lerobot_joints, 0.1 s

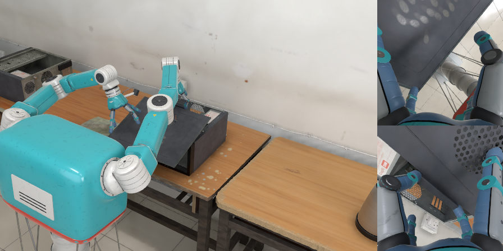R joints 110 10 -71 19 86 -89 -59, 657 -50 223, 25 0 -97, -1 100 0, 73, tips 0 -45 123, 84 0 118, 0 41 123, -76 0 122. L joints 85 40 -46 111 -83 89 -1, 391 27 226, 1 -42 -91, 0 -91 42, 124, tips 0 69 123, 96 0 108, 0 -69 123, -90 0 114. Torso joints 328. Camera -761 -968 1137, 73 44 -52, 53 -85 3
{"right_j1.pos": 109.6, "right_j2.pos": 9.9, "right_j3.pos": -70.5, "right_j4.pos": 19.3, "right_j5.pos": 86.0, "right_j6.pos": -88.9, "right_j7.pos": -59.0, "right_grip.pos": 58, "right_thumb_x.pos": 0.0, "right_thumb_y.pos": -44.8, "right_thumb_z.pos": 122.7, "right_index_x.pos": 83.7, "right_index_y.pos": 0.0, "right_index_z.pos": 118.4, "right_middle_x.pos": 0.0, "right_middle_y.pos": 41.3, "right_middle_z.pos": 122.6, "right_ring_x.pos": -76.0, "right_ring_y.pos": 0.0, "right_ring_z.pos": 121.7, "left_j1.pos": 84.8, "left_j2.pos": 40.1, "left_j3.pos": -45.6, "left_j4.pos": 111.4, "left_j5.pos": -82.6, "left_j6.pos": 89.1, "left_j7.pos": -0.8, "left_grip.pos": 99, "left_thumb_x.pos": 0.0, "left_thumb_y.pos": 69.2, "left_thumb_z.pos": 123.1, "left_index_x.pos": 96.2, "left_index_y.pos": 0.0, "left_index_z.pos": 108.4, "left_middle_x.pos": 0.0, "left_middle_y.pos": -68.6, "left_middle_z.pos": 122.9, "left_ring_x.pos": -90.0, "left_ring_y.pos": 0.0, "left_ring_z.pos": 113.8, "t1.pos": 327.9}

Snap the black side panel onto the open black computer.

{"right_j1.pos": 109.4, "right_j2.pos": 10.5, "right_j3.pos": -70.5, "right_j4.pos": 20.4, "right_j5.pos": 86.0, "right_j6.pos": -88.8, "right_j7.pos": -58.4, "right_grip.pos": 46, "right_thumb_x.pos": 0.0, "right_thumb_y.pos": -5.5, "right_thumb_z.pos": 106.9, "right_index_x.pos": 84.6, "right_index_y.pos": 0.0, "right_index_z.pos": 118.1, "right_middle_x.pos": 0.0, "right_middle_y.pos": -12.0, "right_middle_z.pos": 91.5, "right_ring_x.pos": -75.9, "right_ring_y.pos": 0.0, "right_ring_z.pos": 121.8, "left_j1.pos": 84.3, "left_j2.pos": 40.1, "left_j3.pos": -45.9, "left_j4.pos": 111.6, "left_j5.pos": -83.1, "left_j6.pos": 88.8, "left_j7.pos": -0.8, "left_grip.pos": 98, "left_thumb_x.pos": 0.0, "left_thumb_y.pos": 68.6, "left_thumb_z.pos": 122.6, "left_index_x.pos": 96.3, "left_index_y.pos": 0.0, "left_index_z.pos": 108.3, "left_middle_x.pos": 0.0, "left_middle_y.pos": -68.0, "left_middle_z.pos": 123.0, "left_ring_x.pos": -94.1, "left_ring_y.pos": 0.0, "left_ring_z.pos": 110.1, "t1.pos": 327.9}
